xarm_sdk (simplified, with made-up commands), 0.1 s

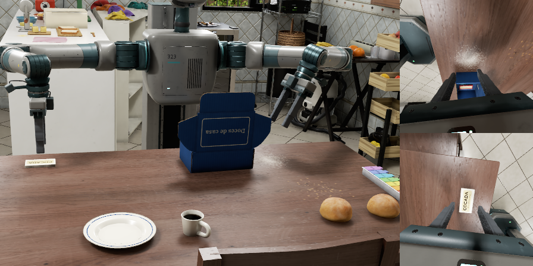R 507 -575 69, 0 1 -100, -100 7 0, 71. L 558 236 136, 9 -47 -88, 98 19 0, 66. Base. Camera 2174 -563 672, -90 28 -32, 28 96 5
right.set_servo_cartesian([507.1, -575.1, 68.9, 179.7, 0.4, -93.8])
right.set_gripper_position(474)
left.set_servo_cartesian([557.7, 236.0, 135.8, -179.9, 28.3, 100.8])
left.set_gripper_position(438)
base.move(0.0, 0.0, 0.0)

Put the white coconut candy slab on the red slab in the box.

right.set_servo_cartesian([506.6, -580.8, 67.4, 179.8, -0.1, -92.4])
left.set_servo_cartesian([557.8, 236.3, 135.7, -179.9, 28.4, 100.8])
base.move(0.0, 0.1, 0.0)
